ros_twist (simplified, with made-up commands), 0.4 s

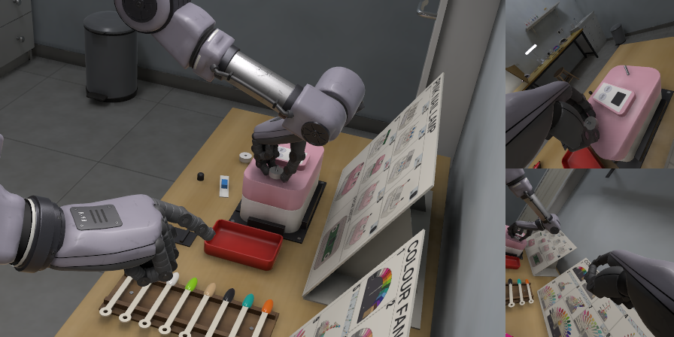R 330 -200 293, 35 33 -88, 64 60 48, 0, tips 32 78 95, 26 110 122, 5 41 64, -11 37 59, -27 36 54. L 331 324 115, 0 0 -100, 90 -43 0, 20, tips 14 -30 124, 22 -64 124, 5 -65 125, -12 -43 56, -28 -41 51. Base. Camera 537 -690 759, -20 82 -53, 95 30 10

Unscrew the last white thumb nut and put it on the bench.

right_twist: {linear: {x: 0.000, y: 0.000, z: 0.000}, angular: {x: 0.00, y: 0.00, z: 0.00}}
right_gripper: {position: 0.000}
right_thumb: {thumb_x: 0.000, thumb_y: 0.000, thumb_z: 0.000}
right_index: {index_x: 0.000, index_y: 0.000, index_z: 0.000}
right_middle: {middle_x: 0.000, middle_y: 0.000, middle_z: 0.000}
right_ring: {ring_x: 0.000, ring_y: 0.000, ring_z: 0.000}
right_little: {little_x: 0.000, little_y: 0.000, little_z: 0.000}
left_twist: {linear: {x: 0.001, y: 0.001, z: 0.000}, angular: {x: 0.00, y: 0.00, z: -0.61}}
left_gripper: {position: 0.023}
left_thumb: {thumb_x: -0.001, thumb_y: 0.018, thumb_z: 0.003}
left_index: {index_x: 0.000, index_y: -0.011, index_z: 0.002}
left_middle: {middle_x: 0.000, middle_y: -0.012, middle_z: 0.003}
left_ring: {ring_x: 0.000, ring_y: 0.000, ring_z: 0.000}
left_little: {little_x: 0.000, little_y: 0.000, little_z: 0.000}
cmd_vel: {linear: {x: 0.000, y: 0.000}, angular: {z: 0.000}}
